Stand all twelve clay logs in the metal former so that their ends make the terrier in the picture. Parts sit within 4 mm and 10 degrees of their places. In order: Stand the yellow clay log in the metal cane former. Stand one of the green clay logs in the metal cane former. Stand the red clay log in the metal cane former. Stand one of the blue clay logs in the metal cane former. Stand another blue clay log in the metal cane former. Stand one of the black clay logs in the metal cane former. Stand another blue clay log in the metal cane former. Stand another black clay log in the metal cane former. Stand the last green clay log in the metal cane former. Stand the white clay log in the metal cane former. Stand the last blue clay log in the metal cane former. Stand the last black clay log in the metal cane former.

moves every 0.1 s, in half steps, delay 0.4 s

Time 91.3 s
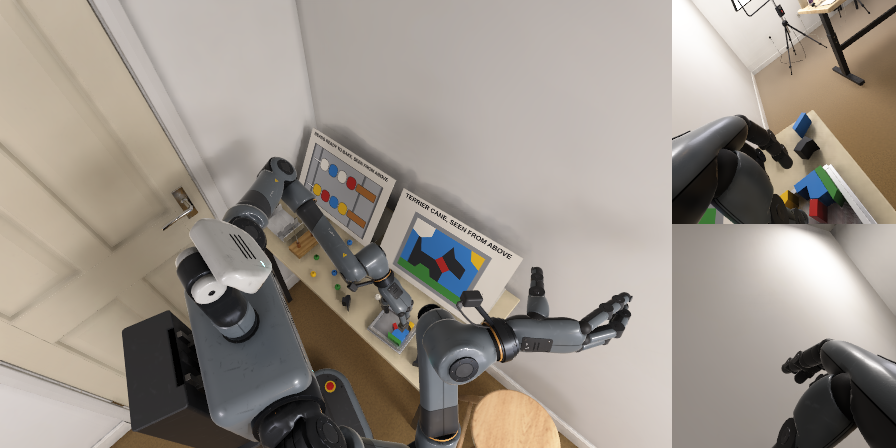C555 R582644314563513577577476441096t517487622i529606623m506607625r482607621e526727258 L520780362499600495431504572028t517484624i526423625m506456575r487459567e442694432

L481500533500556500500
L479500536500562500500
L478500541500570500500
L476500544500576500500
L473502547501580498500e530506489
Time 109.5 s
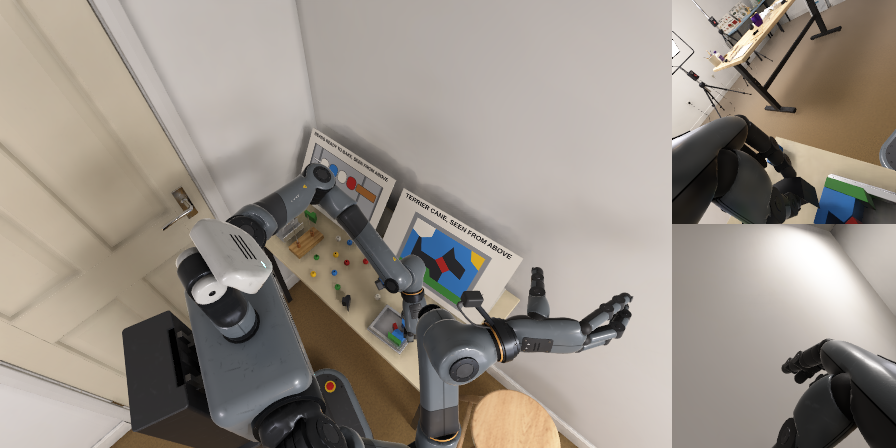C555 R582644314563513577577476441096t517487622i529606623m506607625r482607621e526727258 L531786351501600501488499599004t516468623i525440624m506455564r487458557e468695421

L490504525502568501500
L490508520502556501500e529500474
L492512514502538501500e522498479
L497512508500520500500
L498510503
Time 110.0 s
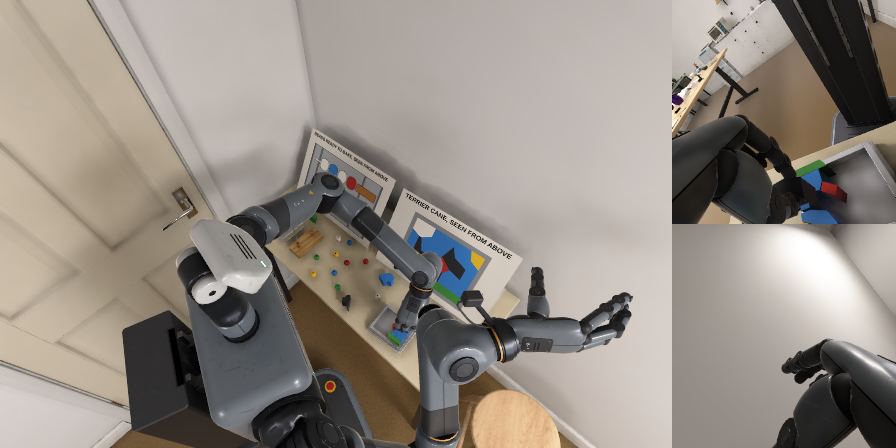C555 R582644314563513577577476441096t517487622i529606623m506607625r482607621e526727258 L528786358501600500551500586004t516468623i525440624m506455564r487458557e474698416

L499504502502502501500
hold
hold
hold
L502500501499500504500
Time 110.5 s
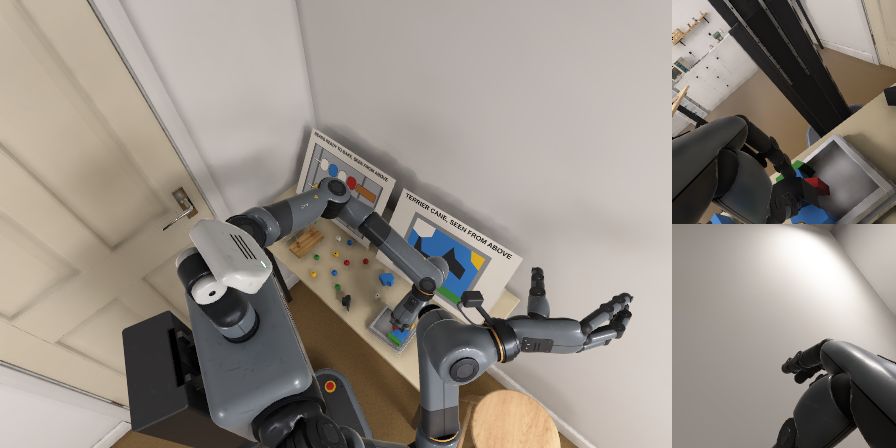C555 R582644314563513577577476441096t517487622i529606623m506607625r482607621e526727258 L527789360500600499570500571004t516468623i525440624m506455564r486458557e479699412

L506500502495500514500
L509500504492500521500
L510502503492500524500
L510502503492500524500
L509500504492500524500
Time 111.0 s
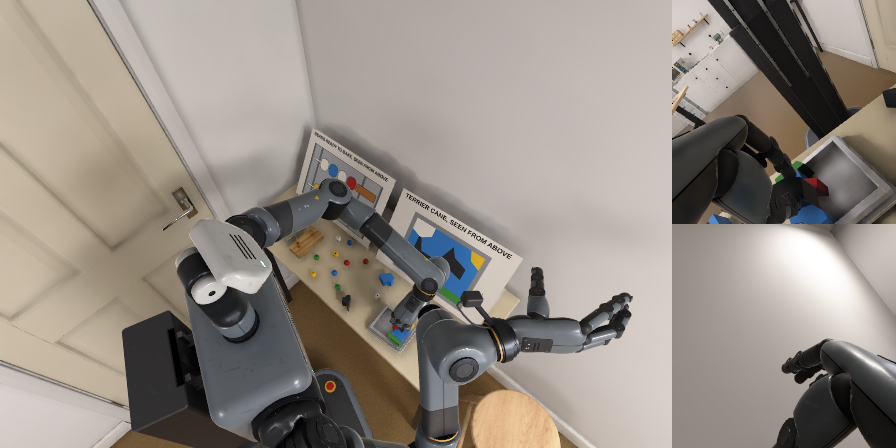C555 R582644314563513577577476441096t517487622i529606623m506607625r482607621e526727258 L527788360497600499571502571004t516468623i525440624m506455564r487458557e479699411

L509500504494500523500
L510502503494500523500
L506504502496500519500
L500506500
L497510500
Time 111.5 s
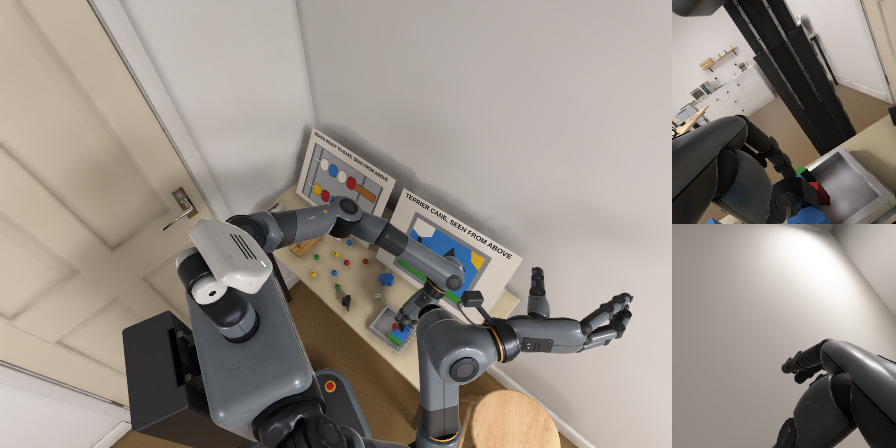C555 R582644314563513577577476441096t517487622i529606623m506607625r482607621e526727258 L529788361475597491568524570004t516468623i525440624m506455564r486458557e486705399

L497510500
L502506501
L508502503501500496500
L503500500505500486500e493480544
L492500497508500479500
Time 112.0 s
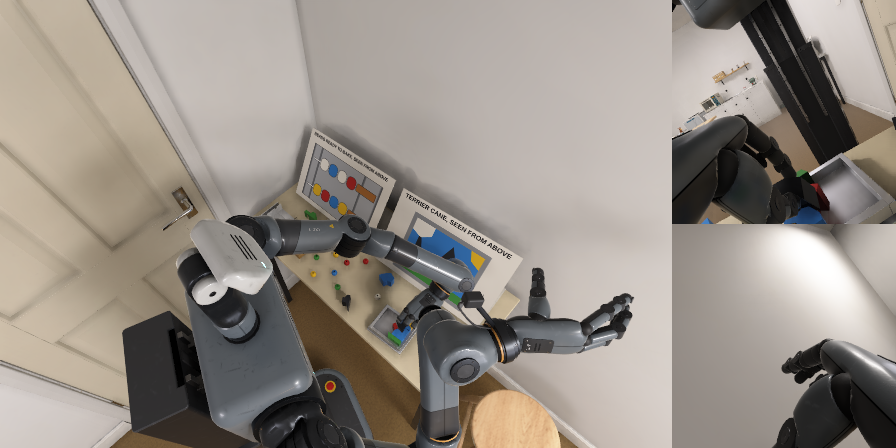C555 R582644314563513577577476441096t517487622i529606623m506607625r482607621e526727258 L529790361465593488564533569004t516468623i525440624m506455564r486458557e491708386

L485502497509500474500
L486502499509500474500
L490504497506500477500e481476550
L491506496506500482500
L491506496505498484500
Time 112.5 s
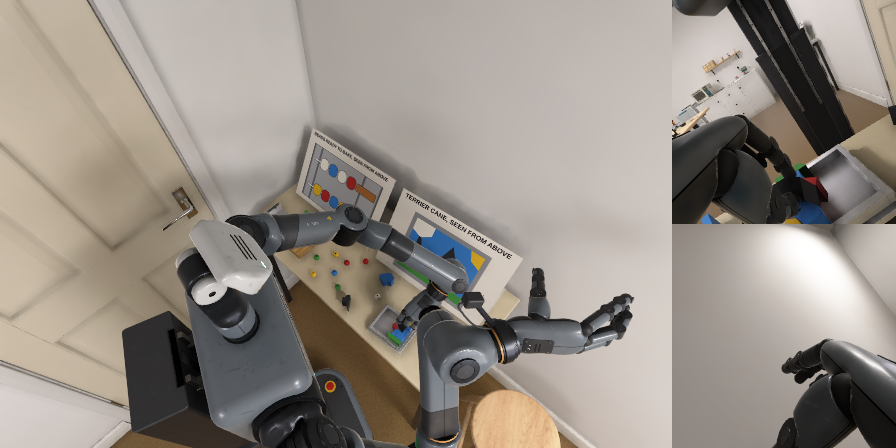C555 R582644314563513577577476441096t517487622i529606623m506607625r482607621e525727258 L529791361476597493568522570004t516468623i525440624m506455564r486458557e489705393

L491508496503500485500
L491510499504500488500t503490497r500499500
L494508498
L500506497500502497500
L500506497498506499500
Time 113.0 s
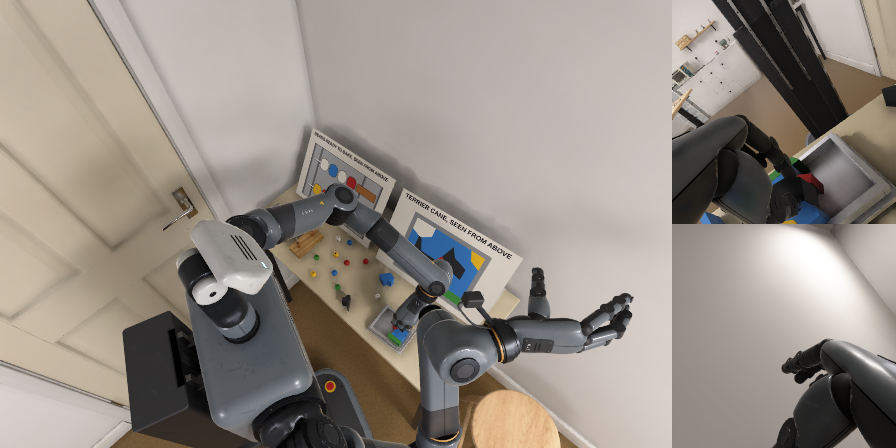C555 R582644314563513577577476441096t517487622i529606623m506607625r482607621e526728258 L527793361494600499570505571004t516468623i525440624m506455564r487458557e483700407

L500508500500508500500
L500506500500506500500
hold
L500500500
hold
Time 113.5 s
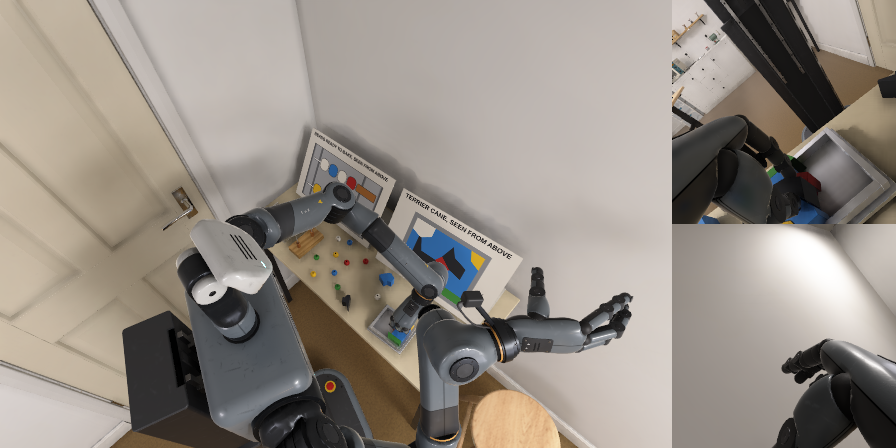C555 R582644314563513577577476441096t517487622i529606623m506607625r482607621e526728258 L526795360499600500572501569004t517468623i525440624m506455564r486457557e482700408

Lt502491497i499509497
Lt501496499i500504499
Lt500501500i500499500
Lt500501500i500499500
Lt500502500i500498500
Lt500502500i500498500
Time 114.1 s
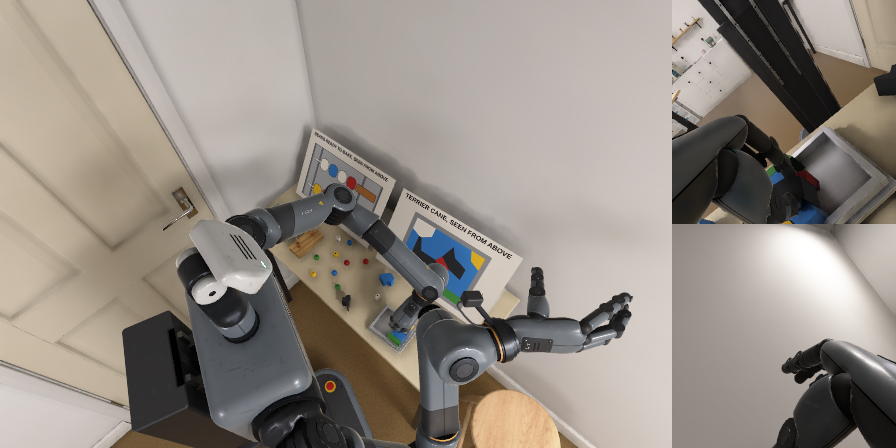C555 R582644314563513577577476441096t517487622i529606623m506607625r482607621e526728258 L526796360499600500574501568004t517468623i525440624m506455564r486457557e482701407

Lt500503500i500497500
Lm500501503r500501502
Lt500502500i500498500m500501507r500501505
Lm500502507r500501505
Lt500501500i500499500m500500507r500501505
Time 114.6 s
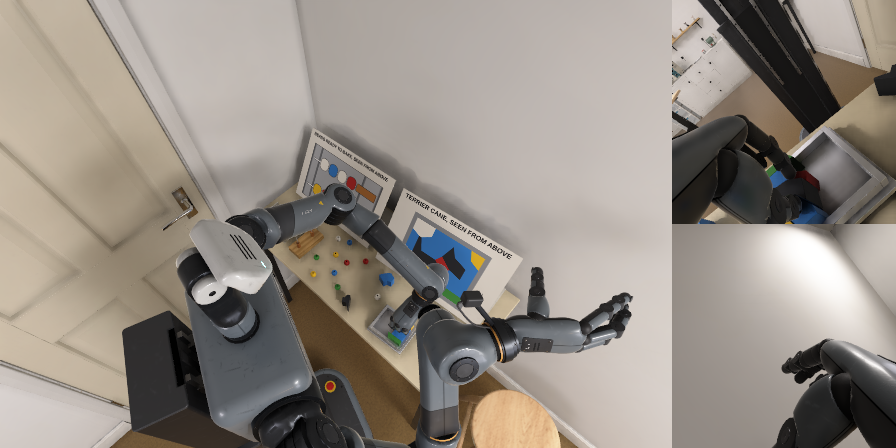C555 R582644314563513577577476441096t517487622i529606623m506607625r482607621e526728258 L526796360499600500574501568007t517470623i525437625m506455564r486457557e482701407

Lm500500505r500501505
Lr500501504
L500490500r500501503
L500474500
L500476500
